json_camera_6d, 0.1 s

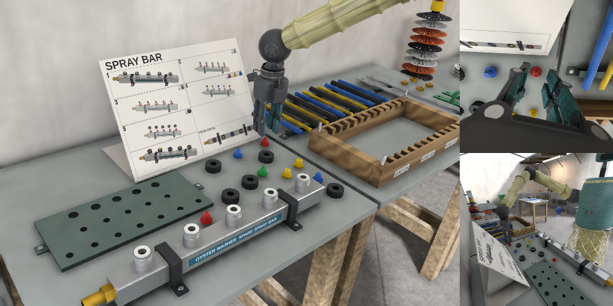R 103 -77 1196, -6 85 52, 90 -18 39, 34. Base. Camera 613, 6 -85 -52
{"arm": {"position": [0.103, -0.077, 1.196], "rotation": [-0.423, -0.491, 0.762, 0.904, -0.177, 0.388], "gripper": 0.034}, "base": [0.000, 0.000, 0.000]}

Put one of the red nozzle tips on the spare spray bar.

{"arm": {"position": [0.104, -0.073, 1.198], "rotation": [-0.423, -0.491, 0.762, 0.904, -0.176, 0.389], "gripper": 0.034}, "base": [0.000, 0.000, 0.000]}
